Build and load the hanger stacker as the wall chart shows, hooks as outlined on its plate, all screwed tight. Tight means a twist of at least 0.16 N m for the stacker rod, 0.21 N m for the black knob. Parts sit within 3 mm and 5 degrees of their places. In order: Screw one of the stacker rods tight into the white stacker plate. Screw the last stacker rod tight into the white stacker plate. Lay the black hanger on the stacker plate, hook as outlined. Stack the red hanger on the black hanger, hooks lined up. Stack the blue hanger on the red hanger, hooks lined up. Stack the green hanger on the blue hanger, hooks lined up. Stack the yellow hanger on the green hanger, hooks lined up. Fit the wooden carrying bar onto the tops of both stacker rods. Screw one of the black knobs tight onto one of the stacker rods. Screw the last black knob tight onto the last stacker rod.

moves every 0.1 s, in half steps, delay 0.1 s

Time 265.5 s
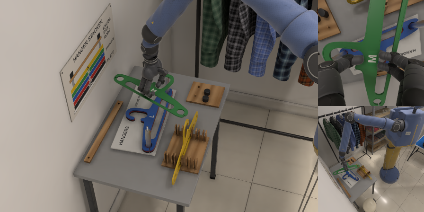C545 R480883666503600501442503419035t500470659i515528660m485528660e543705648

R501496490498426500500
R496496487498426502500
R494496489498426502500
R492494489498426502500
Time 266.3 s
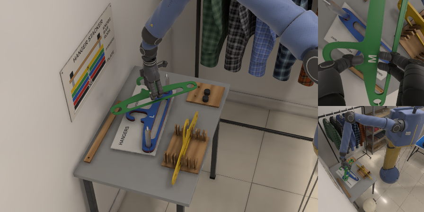C545 R477882662500600501548500412035t500470659i515528660m485528660e537702641

R497496495500424500500
R496494497500426500500
R498494500498430500500
R498500500498442502500
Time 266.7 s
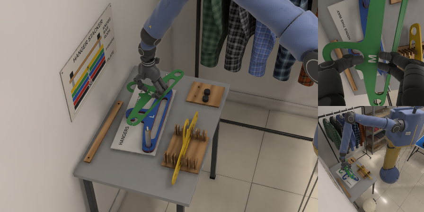C545 R475882661501600500587500450035t500470659i515528660m485528660e533700637

R502514500500458502500
R502518500500476500500
R502510500500490500500
hold
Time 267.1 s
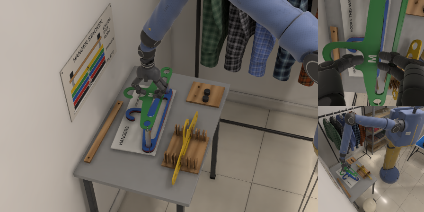C545 R475885661501600500597499476035t500470659i515528660m485528660e530703636

hold
R504494499
hold
hold
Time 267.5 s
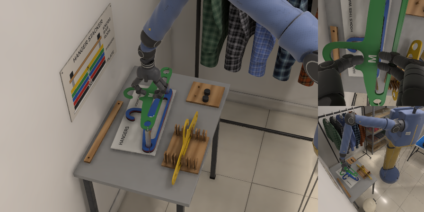C545 R475885661500600500597500476035t500470659i515528660m485528660e530703636

Rt500507496i500494497m500496499
hold
R506496501
R506496501500498500500
hold
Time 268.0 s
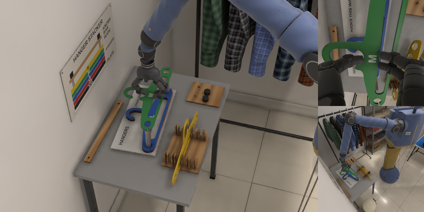C545 R475886661500600500597500476035t500471659i515528660m485528660e530703636

hold
R500506498502502498500
R500518500
R500526500500502498500
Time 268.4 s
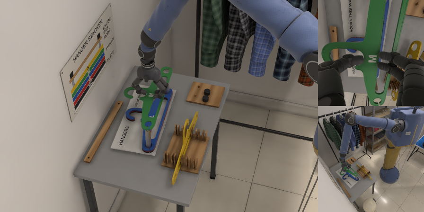C545 R475886661501600500597499476035t500471659i515528660m485528660e530703636

R500528500
R504530499
R504532499
R502544498
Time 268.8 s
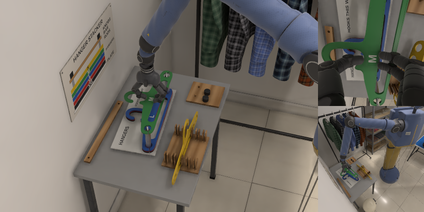C545 R475893661502600500597498475035t500471659i515528660m485528660e529710637

R502558498
R504570501
R504576501
R502564498
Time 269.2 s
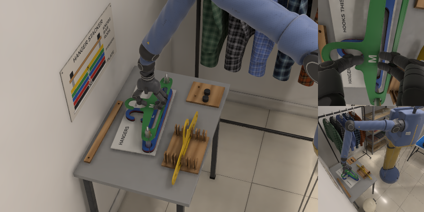C545 R475906661502600500597498476035t500471658i515528660m485528661e529723640

R504546499
R502526498
R504516499
R502506500
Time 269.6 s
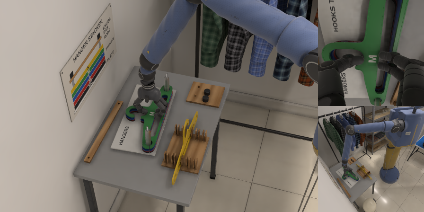C545 R475917661502600500597498475035t500471658i515528660m485528661e530734642

R502502500
hold
hold
hold
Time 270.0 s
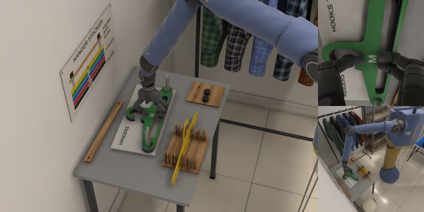C545 R475919661502600500597498475035t500471658i515528660m485528661e530736642

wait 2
Rt500505498i500495497m500496499
Rt500502499i500498499m500499499
Rt500499500i500501500m500501500
Rt500498500i500502500m500502500
Rt500496500i500504500m500504500
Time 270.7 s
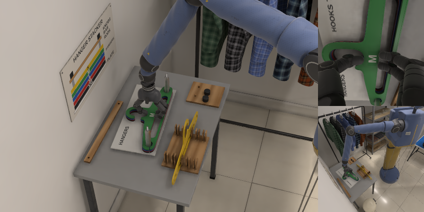C545 R475919661502600500597498475036t500470658i515528660m485529660e530736642

Rt500494500i500505500m500506500
Ri500504500m500504500
hold
R504492501
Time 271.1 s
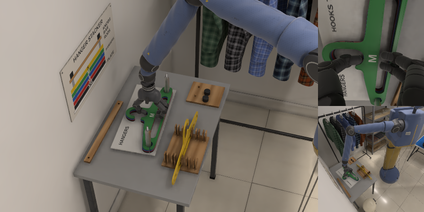C545 R475919661502600500597498475046t500465658i515533660m485534661e530736642

R504476501
R502460500
R502454498
R502460498
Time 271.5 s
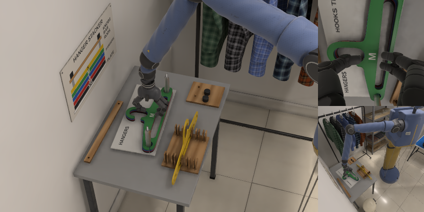C545 R475914662502600501597498475047t500464658i515534660m485534661e529732642

R502476500
R502490500
hold
hold
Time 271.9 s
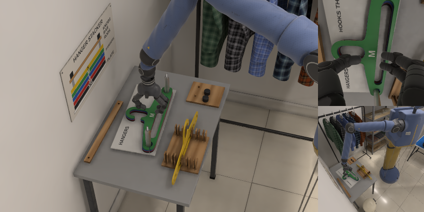C545 R475910661502600501597498475047t500464658i515534660m485534661e529727641

Rt500514503i500492504m500492504
Rt500511506
Rt500512505i500492504m500492504
Rt500514502i500492503m500492503
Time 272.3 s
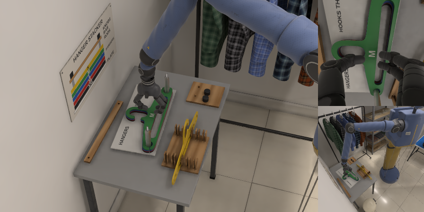C545 R475910661502600500597498475031t500474663i515528664m485528664e529727641

Rt500516499i500492503m500492503
Rt500515499i500492503m500492503
Ri500492502m500492502
Rt500504501i500492502m500492502
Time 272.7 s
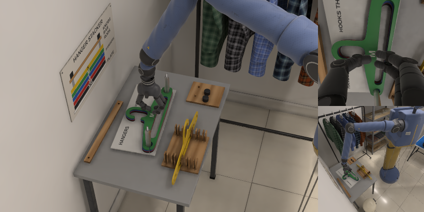C545 R475910661502600500597498475004t500492663i515519668m485519668e529727641

Rt500501502i500492502m500492502
Rt500500503i500492502m500492502
Rt500499502i500494502m500495502
Rt500499502i500498503m500499503
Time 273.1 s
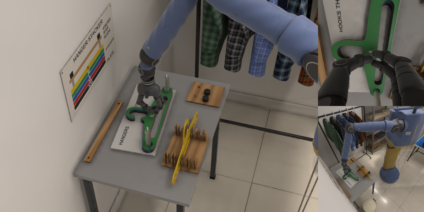C545 R475910661502600500597498475000t500494666i515509671m485510671e529727641

R504496499502502502500t500498503i500502504m500502504
R509490491509514509500t500497505i500503504m500503504
R517482482513530518500t500495505i500504504m500504504
R522474471517546525500t500495505i500504503
